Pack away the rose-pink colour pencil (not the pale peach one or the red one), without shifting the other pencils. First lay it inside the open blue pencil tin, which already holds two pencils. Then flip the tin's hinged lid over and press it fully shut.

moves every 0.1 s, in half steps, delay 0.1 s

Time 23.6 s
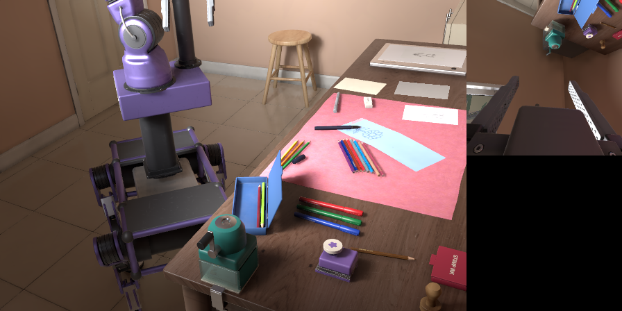C530 R474563493501562422600493496080e402503590

hold
R500506500
R500520500e500518500
R500534500e500536500
R500538500e497546500
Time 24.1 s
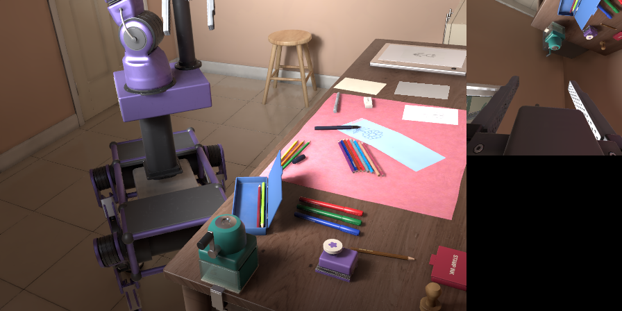C530 R474567493501562422600493496080e403504590

R500528500e497536500
R500516500
R500504500
hold
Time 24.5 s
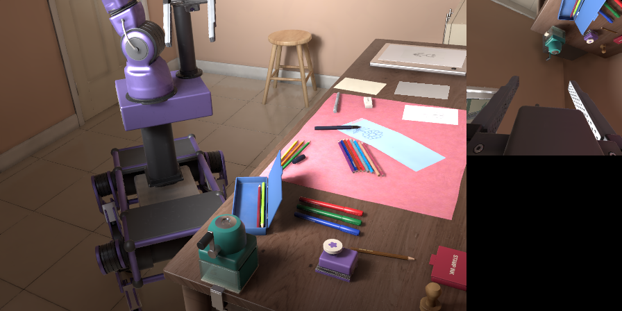C530 R474572493501562422600493496080e402511590

hold
hold
R508506500500496500500
R520512500501490501493
R537522496501482501500
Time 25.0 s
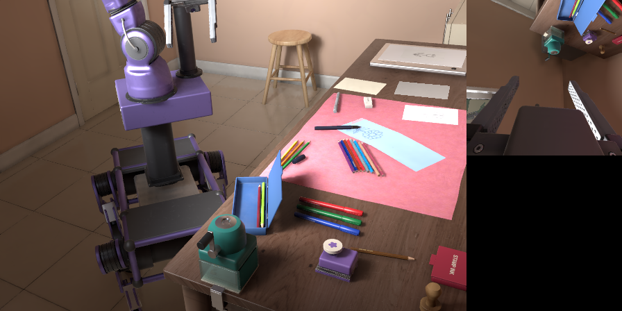C530 R475573492503562422600493498080e403511590

R552532495501474501492
R562540496503466503500
R568544499503464503494
R569544500500464503500
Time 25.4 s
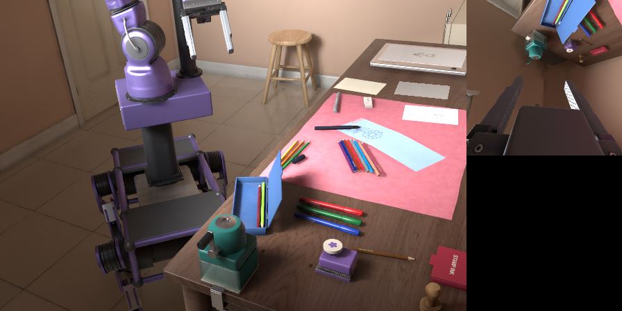C530 R487580492517564425598495519062e407510588

R569546503500464503493
R565546507501462501500
R560542510501466501500
R537526508500478500500e519500485
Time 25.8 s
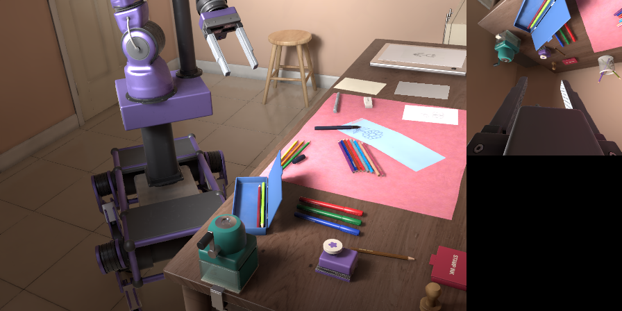C530 R501590492536565432590497544054e417508586

Re494502483
R500500500e484504482
Re483504481
Re480506478
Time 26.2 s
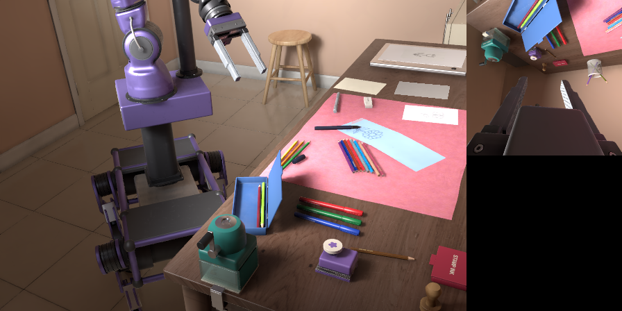C530 R505592493540565435587497550054e419508582

Re478506476
Re478506474
Re475508471
R503502500500498500493e477510467
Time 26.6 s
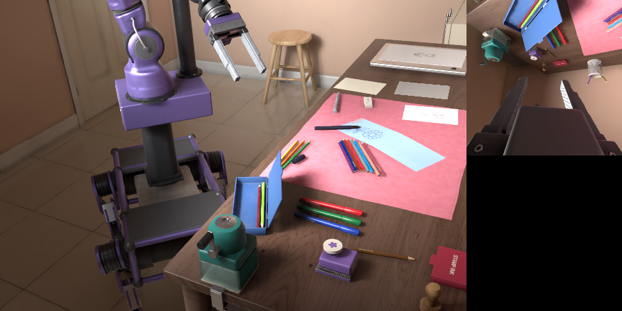C530 R504592493540564435587497550054e413510576

R524518507499486501500e508502480
R547536515499474501493e544494495
R554542519499470501500e561492506
R547540520499470501500e554494502
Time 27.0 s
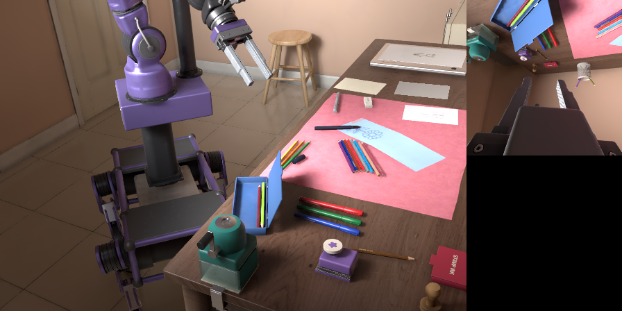C530 R511597495548564440580498560041e416510573

R544538523499470501493e525502471
R546542527500470500500e486520423
R547546532500468500500e465538386
R550550537499466501500e468550378
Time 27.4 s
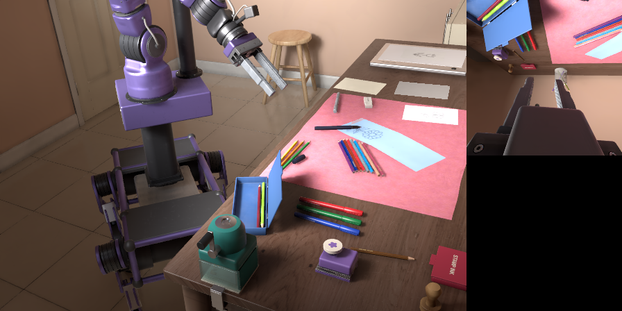C530 R521606500559564451564498577034e421511566

R550552543497464500500e478556382
R549556550499464499500e488562391
R546554556499464499500
R545556560499464499500
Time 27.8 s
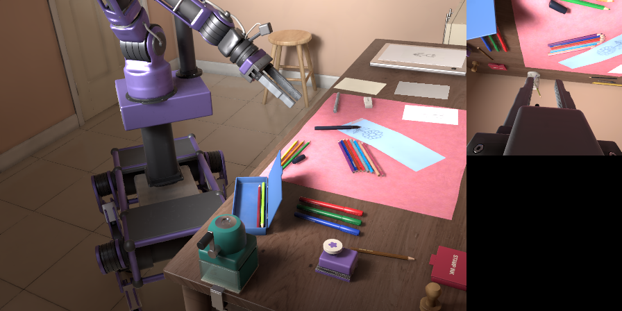C530 R533619512571563470539500592034e416526536

R542556566498462496500e504582407
R540558571498462496500e501602401
R536558576498464496500e504616407
R536558581500464494500e514616419
